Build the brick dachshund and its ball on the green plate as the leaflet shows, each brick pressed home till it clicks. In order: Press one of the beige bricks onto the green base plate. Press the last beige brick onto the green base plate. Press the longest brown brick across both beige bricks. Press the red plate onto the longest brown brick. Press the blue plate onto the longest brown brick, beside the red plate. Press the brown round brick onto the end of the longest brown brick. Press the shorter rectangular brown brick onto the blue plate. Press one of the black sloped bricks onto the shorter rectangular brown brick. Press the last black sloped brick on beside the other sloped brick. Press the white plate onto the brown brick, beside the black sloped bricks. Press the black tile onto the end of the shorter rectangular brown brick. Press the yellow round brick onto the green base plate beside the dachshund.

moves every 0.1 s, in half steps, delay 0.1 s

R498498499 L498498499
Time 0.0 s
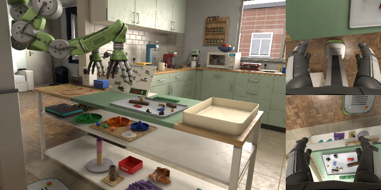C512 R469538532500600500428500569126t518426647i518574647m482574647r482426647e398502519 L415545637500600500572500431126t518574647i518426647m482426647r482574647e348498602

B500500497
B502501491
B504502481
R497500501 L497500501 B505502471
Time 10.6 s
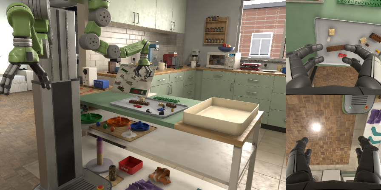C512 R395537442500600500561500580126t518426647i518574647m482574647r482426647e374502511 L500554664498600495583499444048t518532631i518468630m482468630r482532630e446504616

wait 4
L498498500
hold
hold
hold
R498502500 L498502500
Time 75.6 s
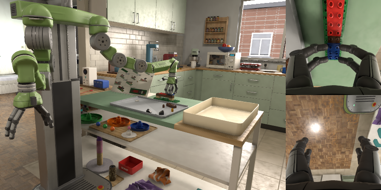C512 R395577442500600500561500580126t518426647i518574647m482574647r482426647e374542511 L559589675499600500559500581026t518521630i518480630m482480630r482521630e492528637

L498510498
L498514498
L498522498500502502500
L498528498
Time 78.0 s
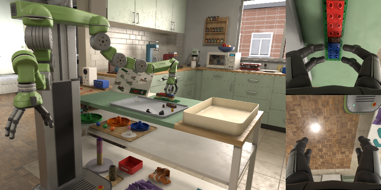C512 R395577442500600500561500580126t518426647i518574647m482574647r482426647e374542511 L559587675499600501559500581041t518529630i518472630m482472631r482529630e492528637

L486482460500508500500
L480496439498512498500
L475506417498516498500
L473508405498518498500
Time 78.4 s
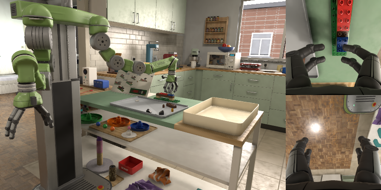C512 R395577442500600500561500580126t518426647i518574647m482574647r482426647e374542511 L556585665500600500564500576041t518529630i518472630m482472631r482529630e487535629

L470508400496518499500
L470510400496518499500
L470510402498518500500
L472510402498518500500
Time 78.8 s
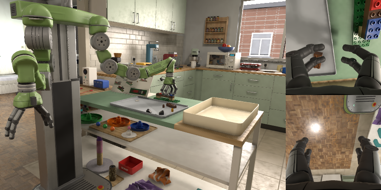C512 R395578442500600500561500580126t518426647i518574647m482574647r482426647e374542511 L550587643502600499574500567041t518529630i518472630m482472631r482529630e478543618

L472508402496518499500
L473508407496518499500
L476508419496516499500
L481506434498512500500
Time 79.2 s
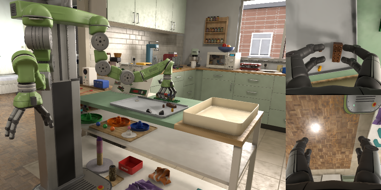C512 R395578442500600500561500580126t518426647i518574647m482574647r482426647e374542511 L545589623503600497582500557041t518529630i518472630m482472631r482529630e470548609

L487508454498508500500
L490510469498506500500
L493514485
L497514496
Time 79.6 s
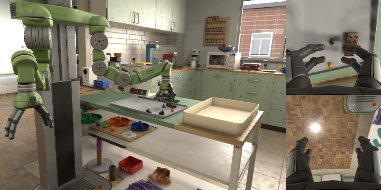C512 R395578442500600500561500580126t518426647i518574647m482574647r482426647e374542511 L542591613502600496586500552041t518529630i518472630m482472631r482529630e467550606

hold
L498502500
hold
hold
hold
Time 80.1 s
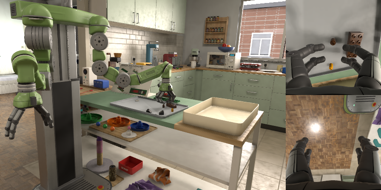C512 R395578442500600500561500580126t518426647i518574647m482574647r482426647e374542511 L542593613502600496586500552041t518529630i518472630m482472631r482529630e467551606

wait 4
L500500502
hold
hold
hold
L496510501500500498500
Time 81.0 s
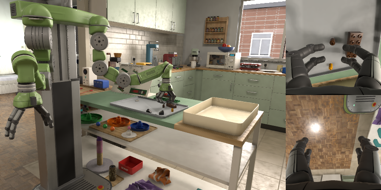C512 R395578442500600500561500580126t518426647i518574647m482574647r482426647e374542511 L542593613502600496586500552041t518529630i518472630m482472631r482529630e467551606

L496520499
L496522499
L498516500
L496510501
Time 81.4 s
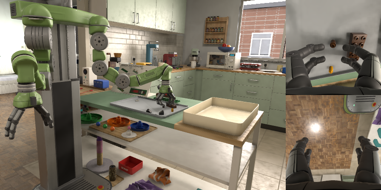C512 R395578442500600500561500580126t518426647i518574647m482574647r482426647e374542511 L542597613503600496586500552041t518528630i518472630m482472631r482529630e466553606

hold
hold
L498502500
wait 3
Lt501500501
hold
hold
L496502501498500500500
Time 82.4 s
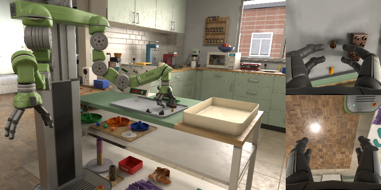C512 R395578442500600500561500580126t518426647i518574647m482574647r482426647e374542511 L542597613503600496586499552041t519529631i518472630m482472631r482529630e466553606

hold
L496504501t499494500i500505500m500506500r500495500
L496506501498500502500t499488499i500511500m500511500r500489500
Lt499488499i500512500m500512500r500488500
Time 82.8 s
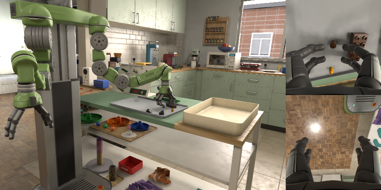C512 R395578442500600500561500580126t518426647i518574647m482574647r482426647e374542511 L542597613504600496586499551033t518524631i518476630m482476631r482525630e466553606

Lt500491500i500512500m500512500r500488500
Lt500495500i500507500m500505500r500490500
L498498500498500500500t500495500i500505500m500505500r500495500
Lt500503500i500501500m500501500r500499500
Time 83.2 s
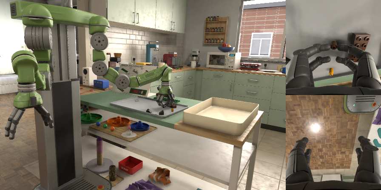C512 R395578442500600500561500580126t518426647i518574647m482574647r482426647e374542511 L542598613502600495586500551013t518515631i518486631m482486631r482512630e466553606

Lt500503498i500506497m500506497r500496497
Lt500499496i500511493m500511493r500491494
L498500500t500491495i500517491m500517491r500485492
Li500513494m500513494
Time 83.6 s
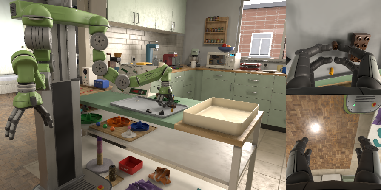C512 R395578442500600500561500580126t518426647i518574647m482574647r482426647e374542511 L542598613502600495586501551011t518517629i518491628m482494626r482507627e466553606

Lt500490496r500490496
L498498500i500513494
L498494500
L498488500t500492496i500512494m500508496r500492496
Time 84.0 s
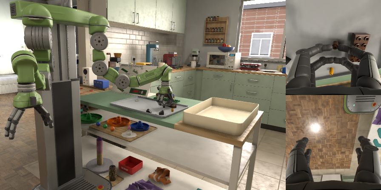C512 R395578442500600500561500580126t518426647i518574647m482574647r482426647e374542511 L542597613502600495586501551010t518516630i518491630m482495627r482506628e466553606

L498482500t500493496i500510494m500507497r500493496
L500480500t500494497i500509495m500505498r500495498
L498482500t501495497i500508496m500504498r500496498
L498486500i500507496m500503498
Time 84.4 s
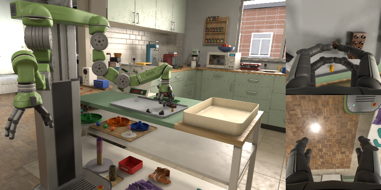C512 R395578442500600500561500580126t518426647i518574647m482574647r482426647e374542511 L542594613502600495586501551010t518516630i518491630m482495628r482506629e466552607

Lt500496498i500506497m500502499r500497499
Li500505497r500498499
Lt500497498
Lm500502499
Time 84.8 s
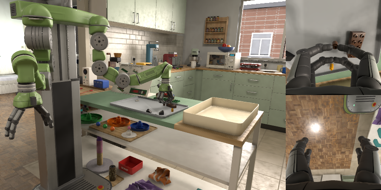C512 R395578442500600500561500580126t518426647i518574647m482574647r482426647e374542511 L542593613502600495586501551010t518516630i518491630m482494628r482507629e467551607

Li500504498r500498499
hold
L497496505
L496490511
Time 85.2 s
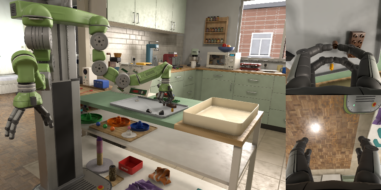C512 R395578442500600500561500580126t518426647i518574647m482574647r482426647e374542511 L542593613502600495586501551010t519516630i518491630m482494629r482507629e467551607

L494486532500502500500
L492486563
L489486588500504500500
L487482598500506500500
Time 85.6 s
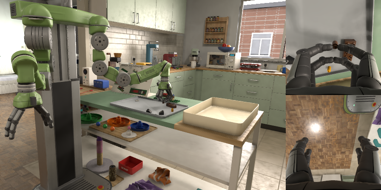C512 R395578442500600500561500580126t518426647i518574647m482574647r482426647e374542511 L540590626502600494587501550010t519516630i518491630m482494629r482507629e467549611

L486482603
L486482603502504500500
L486482603502506500500
L486480605
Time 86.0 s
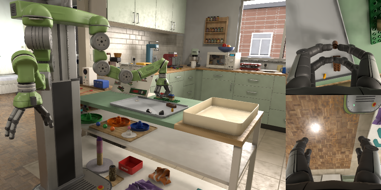C512 R395578442500600500561500580126t518426647i518574647m482574647r482426647e374542511 L538587648502600494589501546010t519516630i518491630m482494629r482507629e469544620

L486480603500504498500
L486482603502506498500
L485482601
L487482596502504500500
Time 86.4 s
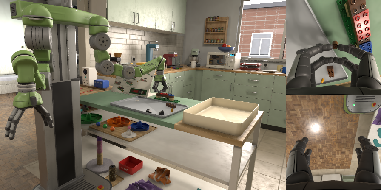C512 R395577442500600500561500580126t518426647i518574647m482574647r482426647e374542511 L535583671503600494590500543010t519516630i518491630m482494629r482507629e472538631

L487484586500504500500
L488486572
L492494553502502498500
L493504534
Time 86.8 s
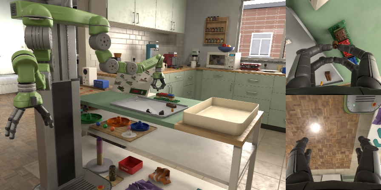C512 R395577443500600500561500580126t518426647i518574647m482574647r482426647e374542511 L533581687503600493591500541010t519516630i518491630m482494629r482507629e475533641

L495512515
L497514507i501505497
L498512500
hold
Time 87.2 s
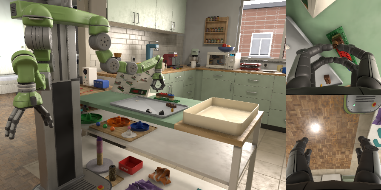C512 R395578442500600500561500580126t518426647i518574647m482574647r482426647e374542511 L533584689503600494591500541010t519516630i518491630m482494629r482507629e475534642

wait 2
L498498498
hold
L498498498
hold
L498498498
hold
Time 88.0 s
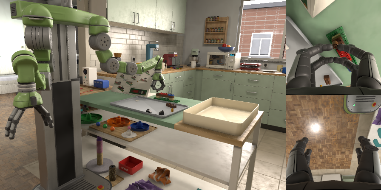C512 R395577442500600500561500580126t518426647i518574647m482574647r482426647e374542511 L533584689503600494591500541010t519517630i518491630m482494629r482507629e474534642

hold
Li501505497
Li501505497
Li501505497
Li501505497
Li501505497
L498500498i502505497
L498502498498500498500i502505497
L498504498496502499500i502505497
L498506500i502505497
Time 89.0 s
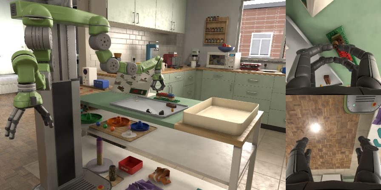C512 R395578442500600500561500580126t518426647i518574647m482574647r482426647e374542511 L533585689503600493591500541010t519517630i518491630m482494629r482507629e474534642

L498508498i502505497
L498508498i502505497
L498510498i502505497
L498514498t500496499i502507497m500503499r500497498
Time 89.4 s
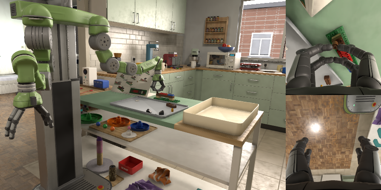C512 R395578442500600500561500580126t518426647i518574647m482574647r482426647e374542511 L533586689504600493592500540010t519516629i518490630m482494629r482507629e474535642

L498514498i502508496m500504498r500496498
Li502508495r500495497
L498508498i502508496
Li502508496
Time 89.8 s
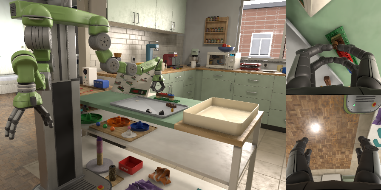C512 R395578442500600500561500580126t518426647i518574647m482574647r482426647e374542511 L533587689504600493592500540010t519517630i518490629m482494629r482506629e474535642

Li502508497
Li502508497
Li502508497
Li502508497
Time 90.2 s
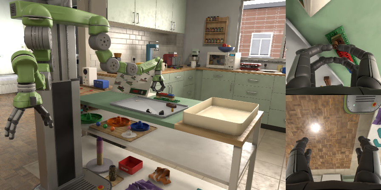C512 R395578442500600500561500580126t518426647i518574647m482574647r482426647e374542511 L533587688504600493592500540010t519517630i518490629m482494629r482506629e474535642

Li502508496
Li502508496
Lt500497499i501505498m500503499r500497499
L496504499t500499500i500501500m500501500r500499500
L496500501t500501500i500499500m500499500r500501500
Lt500502500i500498500m500498500r500502500
Lt500503500i500497500m500498499r500502499
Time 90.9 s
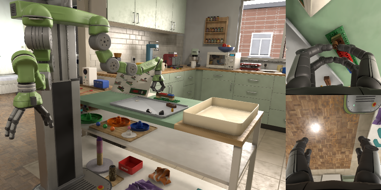C512 R395577442500600500561500580126t518426647i518574647m482574647r482426647e374542511 L533587689503600492592500540012t519517630i518490630m482493629r482508629e474535642

Lt500503500i500497500m500497500r500503500
Lt500506500i500492500m500489500r500510500
Lt500503500i500492500m500489501r500511501
L498498498t500500501i500493501m500490502
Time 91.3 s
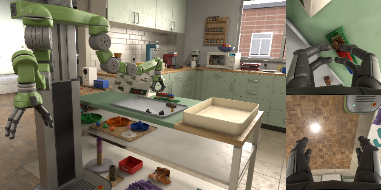C512 R395577442500600500561500580126t518426647i518574647m482574647r482426647e374542511 L533587689503600492592500540024t519523630i518483630m482485629r482515629e474535642

Lr500505501
L498494498t500500501i500496501m500495501r500504501
L498482498t500507501i500492501m500491501r500509501
L500474492500498500500t500511500i500489500m500489500r500512500
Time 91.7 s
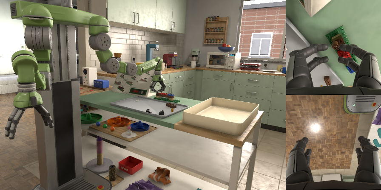C512 R395577442500600500561500580126t518426647i518574647m482574647r482426647e374542511 L533587688503600492592500540027t519522631i518479631m482479631r482521630e474535642

L505480476t500509500m500491500r500510500
L511492453502496500500
L520502427504494501500
L528508405503494504500
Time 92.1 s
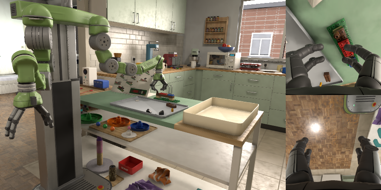C512 R395577443500600500561500580126t518426647i518574647m482574647r482426647e374542511 L536584679503600494590499543047t519532631i518469631m482469631r482531630e474537636

L532510396503494504500
L532512394502492502500
L531512392502492502500
L530510394502492502500
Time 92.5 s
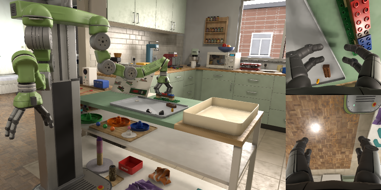C512 R395578442500600500561500580126t518426647i518574647m482574647r482426647e374542511 L543587656502600497588500548048t519532631i518469631m482469631r482532630e475542624

L530510396502492502500
L529510400502494502500
L525508411502494502500
L520506429500494500500
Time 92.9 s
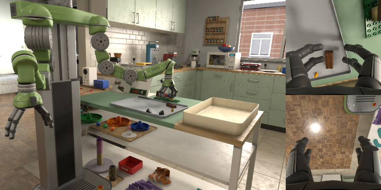C512 R395578442500600500561500580126t518426647i518574647m482574647r482426647e374542511 L550589634500600500585500553048t519532631i518469631m482469631r482532630e477544615

L514508448500496500500
L508510468
L503514485
L499514496
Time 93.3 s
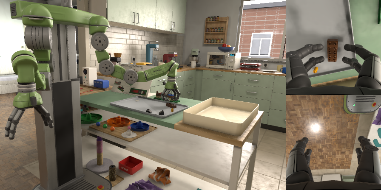C512 R395578442500600500561500580126t518426647i518574647m482574647r482426647e374542511 L552592626500600500584500554048t519532631i518469631m482469631r482532630e479545611

hold
L498500500
hold
hold
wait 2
